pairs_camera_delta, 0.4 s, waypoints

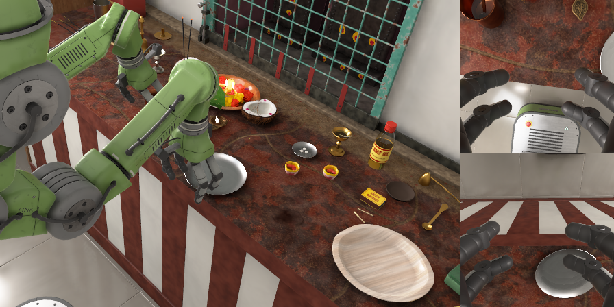R -89 63 1004, -10 77 63, -73 -49 48, 65, tips 18 -46 147, 18 35 136, -18 35 136, -18 -35 136. L -215 -131 1194, 8 56 82, 78 48 -40, 65, tips 18 46 147, 18 -35 137, -18 -35 137, -18 35 137. Camera 832, 10 -77 -64

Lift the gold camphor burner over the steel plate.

R: position x=+21 y=-2 z=+20 rotation rx=+0.2 ry=+0.1 rz=-0.1 grip=-15 thumb thumb_x=+0 thumb_y=+11 thumb_z=-11 index index_x=+0 index_y=-3 index_z=-6 middle middle_x=+0 middle_y=-3 middle_z=-6 ring ring_x=+0 ring_y=+3 ring_z=-6 | L: position x=+69 y=-8 z=+37 rotation rx=+7.9 ry=+2.7 rz=-5.9 grip=-21 thumb thumb_x=+0 thumb_y=-18 thumb_z=-13 index index_x=+0 index_y=+6 index_z=-6 middle middle_x=+0 middle_y=+6 middle_z=-6 ring ring_x=+0 ring_y=-6 ring_z=-6
